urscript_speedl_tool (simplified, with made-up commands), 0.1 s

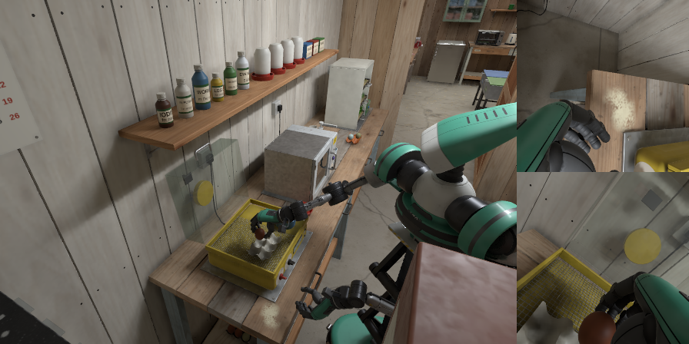R -9 853 928, -27 96 12, -86 -29 43, 37, tips 15 18 124, 21 70 126, 4 69 125, -12 63 122, -27 66 109. L 138 927 674, -53 33 78, 33 -76 55, 34, tips 15 -22 124, 21 -72 125, 4 -71 125, -13 -72 122, -28 -74 110. Camera 1882, -1 52 86, 100 2 0

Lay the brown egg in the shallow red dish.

right: speedl(in_tool([-0.157, 0.062, -0.103, 0.05, 0.10, 0.03]), a=5)
right: rq_move(197)
right: set_thumb([0.000, 0.000, 0.000])
right: set_index([0.000, 0.000, 0.000])
right: set_middle([0.000, 0.000, 0.000])
right: set_ring([0.000, 0.000, 0.000])
right: set_little([0.000, 0.000, 0.000])
left: speedl(in_tool([0.000, 0.000, 0.000, 0.00, 0.00, 0.00]), a=5)
left: rq_move(164)
left: set_thumb([0.000, 0.000, 0.000])
left: set_index([0.000, 0.000, 0.000])
left: set_middle([0.000, 0.000, 0.000])
left: set_ring([0.000, 0.000, 0.000])
left: set_little([0.000, 0.000, 0.000])
